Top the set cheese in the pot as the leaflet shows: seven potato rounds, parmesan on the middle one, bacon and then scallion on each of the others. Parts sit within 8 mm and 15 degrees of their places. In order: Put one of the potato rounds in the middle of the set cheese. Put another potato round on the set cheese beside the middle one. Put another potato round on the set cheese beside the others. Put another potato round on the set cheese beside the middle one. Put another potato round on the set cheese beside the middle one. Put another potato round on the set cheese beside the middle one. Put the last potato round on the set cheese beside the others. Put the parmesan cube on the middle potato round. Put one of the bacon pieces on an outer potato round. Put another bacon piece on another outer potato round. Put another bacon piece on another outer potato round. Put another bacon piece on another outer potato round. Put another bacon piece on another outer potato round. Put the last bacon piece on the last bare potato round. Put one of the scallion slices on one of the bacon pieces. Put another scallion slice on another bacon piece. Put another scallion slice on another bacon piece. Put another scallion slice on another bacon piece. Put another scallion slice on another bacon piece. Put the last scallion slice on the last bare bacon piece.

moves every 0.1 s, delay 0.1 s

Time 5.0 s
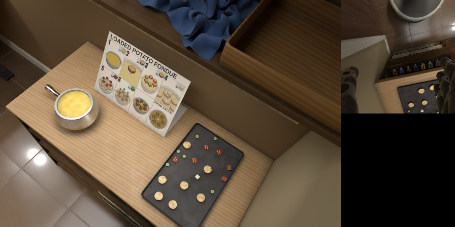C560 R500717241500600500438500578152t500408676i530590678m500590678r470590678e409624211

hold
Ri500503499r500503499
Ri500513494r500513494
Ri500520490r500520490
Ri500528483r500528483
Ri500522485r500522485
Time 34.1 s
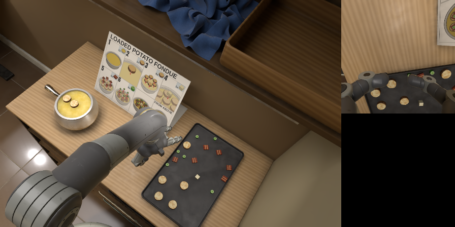C560 R499749347503600504572495569032t500471658i530625657m500527660r470624657e453629273

R549516469500506499500
R547517470500506499500
R543518473500506499500
R534518478500506500500
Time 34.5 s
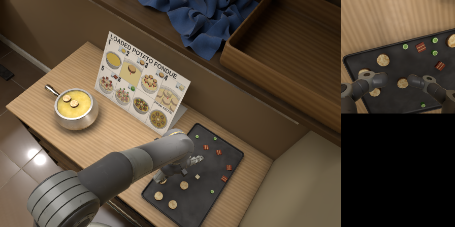C560 R520757332504600503578495562032t500471658i530625657m500527660r470624657e461631274

R522516486500505499500
R513513492500504499500
R505507497
hold
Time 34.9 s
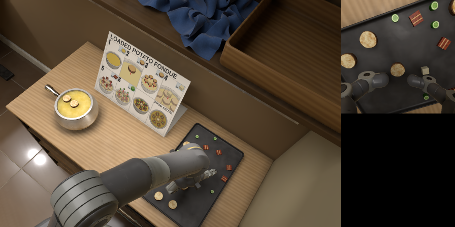C560 R533765323504600503584495555032t500471658i530625657m500527660r470624657e468635276

hold
hold
hold
R500506500t500497500m500502500
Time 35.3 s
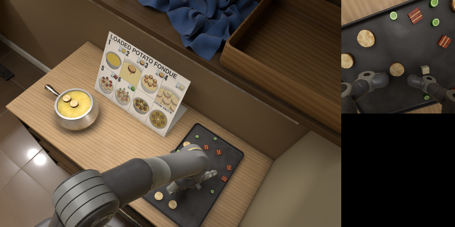C560 R534765323504600503584495554032t500471658i530625657m500527660r470624657e468635276

R500513500
R500515500t500498500
R500513500
R500509500
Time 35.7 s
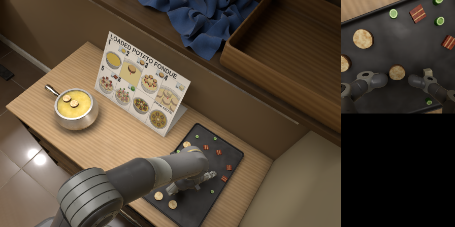C560 R534770323504600503584495555036t500469658i530625657m500528660r470624657e470637278

R500506500
R499503500
hold
hold
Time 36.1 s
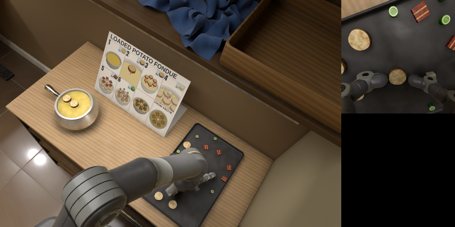C560 R534773323504600503584495554036t500469658i530625657m500529660r470624657e471638279

hold
Rt500506500m500495500
hold
Rm500495500
Rt500503500m500495500
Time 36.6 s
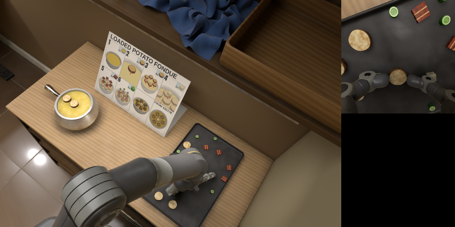C560 R534773324504600503584495555028t500473658i530625657m500525660r470624657e471638279

Rt500499499m500498499
Rt500500498i500495504m500495497r500497502
R500499500t500501498i500493506m500495497r500493506
R500497500t500503499i500493506m500495498r500493506
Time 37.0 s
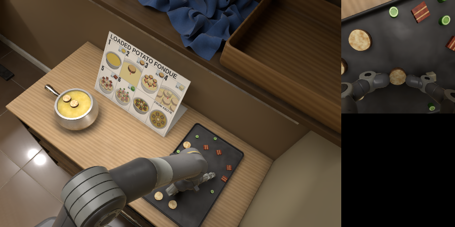C560 R534773324504600503584495555027t500473658i530622659m500523660r470622659e471637279

R499492501i500492506r500492506
R497486502i500492506r500492506
R491478506500497500500i500492505r500492506
R482471513500491500500i500492505r500492505
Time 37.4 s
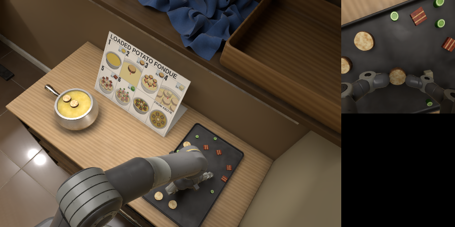C560 R533769324504600503584495555027t500473658i530614665m500523660r470614666e469636277

R472468520499485500500i500492505
R464470526499480500500i500492505
R459474530500477500500i500493504r500495502
R456478532500476501500r500495503
